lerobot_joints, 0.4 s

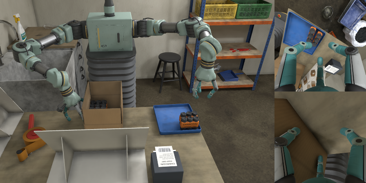R joints 86 45 -104 103 -106 69 8, 487 -171 900, 1 31 -95, -88 -45 -16, 120, tips 0 -68 147, 58 34 147, -59 35 147. L joints 111 46 -118 58 -104 105 36, 586 447 1074, 0 0 -100, 48 88 0, 53, tips 0 34 147, 29 -17 147, -30 -17 146. Torso joints 410. Base. Camera 1539 57 1695, -85 7 -53, 7 100 0
{"right_j1.pos": 85.8, "right_j2.pos": 45.3, "right_j3.pos": -104.2, "right_j4.pos": 102.9, "right_j5.pos": -105.9, "right_j6.pos": 68.6, "right_j7.pos": 7.6, "right_grip.pos": 84, "right_thumb_x.pos": 0.0, "right_thumb_y.pos": -68.2, "right_thumb_z.pos": 147.0, "right_index_x.pos": 58.3, "right_index_y.pos": 33.8, "right_index_z.pos": 147.1, "right_middle_x.pos": -59.0, "right_middle_y.pos": 34.6, "right_middle_z.pos": 146.6, "left_j1.pos": 110.8, "left_j2.pos": 45.6, "left_j3.pos": -118.4, "left_j4.pos": 57.9, "left_j5.pos": -103.7, "left_j6.pos": 105.0, "left_j7.pos": 36.3, "left_grip.pos": 37, "left_thumb_x.pos": 0.0, "left_thumb_y.pos": 34.4, "left_thumb_z.pos": 146.8, "left_index_x.pos": 29.3, "left_index_y.pos": -17.4, "left_index_z.pos": 147.0, "left_middle_x.pos": -29.7, "left_middle_y.pos": -17.3, "left_middle_z.pos": 146.1, "t1.pos": 410.2, "forward.pos": 0.0, "left.pos": 0.0, "turn_left.pos": 0.0}

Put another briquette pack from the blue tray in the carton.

{"right_j1.pos": 85.8, "right_j2.pos": 45.2, "right_j3.pos": -104.2, "right_j4.pos": 102.8, "right_j5.pos": -105.8, "right_j6.pos": 68.6, "right_j7.pos": 7.3, "right_grip.pos": 85, "right_thumb_x.pos": 0.0, "right_thumb_y.pos": -68.9, "right_thumb_z.pos": 146.5, "right_index_x.pos": 58.6, "right_index_y.pos": 33.9, "right_index_z.pos": 147.1, "right_middle_x.pos": -59.8, "right_middle_y.pos": 34.5, "right_middle_z.pos": 146.6, "left_j1.pos": 100.1, "left_j2.pos": 45.1, "left_j3.pos": -114.5, "left_j4.pos": 59.2, "left_j5.pos": -103.0, "left_j6.pos": 94.0, "left_j7.pos": 44.1, "left_grip.pos": 37, "left_thumb_x.pos": 0.0, "left_thumb_y.pos": 34.6, "left_thumb_z.pos": 146.9, "left_index_x.pos": 29.5, "left_index_y.pos": -17.6, "left_index_z.pos": 147.0, "left_middle_x.pos": -29.9, "left_middle_y.pos": -17.4, "left_middle_z.pos": 146.1, "t1.pos": 410.1, "forward.pos": 0.0, "left.pos": 0.0, "turn_left.pos": 0.0}
